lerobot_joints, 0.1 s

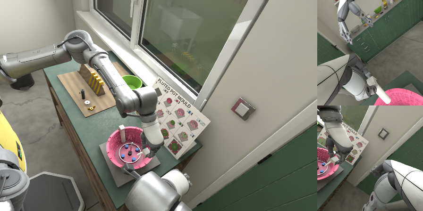R joints 59 125 -51 114 -69 56 -167, 449 -464 333, 0 0 -100, 100 0 0, 104, tips 9 -10 133, 25 112 135, 6 113 135, -11 113 131. L joints 111 15 -81 84 113 -46 -3, 520 -294 249, -1 1 -100, 4 100 1, 10, tips 16 -33 134, 17 -69 135, 7 -48 68, -11 -46 60. Torso joints 652. Base. Camera 237 -513 867, 55 46 -70, 77 -60 22
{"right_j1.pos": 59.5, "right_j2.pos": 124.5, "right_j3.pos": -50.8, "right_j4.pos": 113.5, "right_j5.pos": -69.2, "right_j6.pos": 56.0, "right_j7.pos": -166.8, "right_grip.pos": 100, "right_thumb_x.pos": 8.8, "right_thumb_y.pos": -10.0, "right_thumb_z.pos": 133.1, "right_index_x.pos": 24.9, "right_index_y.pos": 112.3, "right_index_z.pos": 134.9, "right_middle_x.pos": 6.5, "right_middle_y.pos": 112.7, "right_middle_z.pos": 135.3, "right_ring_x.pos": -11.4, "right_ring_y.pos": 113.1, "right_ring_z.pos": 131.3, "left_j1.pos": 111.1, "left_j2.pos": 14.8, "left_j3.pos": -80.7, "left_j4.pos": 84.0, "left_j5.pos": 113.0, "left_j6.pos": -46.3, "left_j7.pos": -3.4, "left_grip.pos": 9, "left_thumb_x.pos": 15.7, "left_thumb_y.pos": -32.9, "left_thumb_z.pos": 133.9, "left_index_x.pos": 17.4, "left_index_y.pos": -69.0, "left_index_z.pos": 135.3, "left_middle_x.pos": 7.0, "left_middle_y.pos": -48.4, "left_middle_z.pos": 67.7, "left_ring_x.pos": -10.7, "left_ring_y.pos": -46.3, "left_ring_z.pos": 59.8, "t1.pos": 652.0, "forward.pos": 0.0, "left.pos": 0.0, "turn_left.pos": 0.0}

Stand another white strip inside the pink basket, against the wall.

{"right_j1.pos": 59.5, "right_j2.pos": 124.6, "right_j3.pos": -50.9, "right_j4.pos": 113.6, "right_j5.pos": -69.2, "right_j6.pos": 55.9, "right_j7.pos": -166.9, "right_grip.pos": 100, "right_thumb_x.pos": 8.8, "right_thumb_y.pos": -9.9, "right_thumb_z.pos": 133.1, "right_index_x.pos": 24.9, "right_index_y.pos": 112.2, "right_index_z.pos": 134.9, "right_middle_x.pos": 6.5, "right_middle_y.pos": 112.7, "right_middle_z.pos": 135.4, "right_ring_x.pos": -11.4, "right_ring_y.pos": 113.0, "right_ring_z.pos": 131.4, "left_j1.pos": 107.0, "left_j2.pos": 13.0, "left_j3.pos": -82.9, "left_j4.pos": 84.6, "left_j5.pos": 109.5, "left_j6.pos": -43.3, "left_j7.pos": -5.7, "left_grip.pos": 0, "left_thumb_x.pos": 20.7, "left_thumb_y.pos": -68.9, "left_thumb_z.pos": 117.8, "left_index_x.pos": 23.0, "left_index_y.pos": -33.0, "left_index_z.pos": 118.2, "left_middle_x.pos": 7.0, "left_middle_y.pos": -48.2, "left_middle_z.pos": 68.0, "left_ring_x.pos": -10.7, "left_ring_y.pos": -45.8, "left_ring_z.pos": 60.6, "t1.pos": 652.0, "forward.pos": 0.0, "left.pos": 0.0, "turn_left.pos": 0.0}
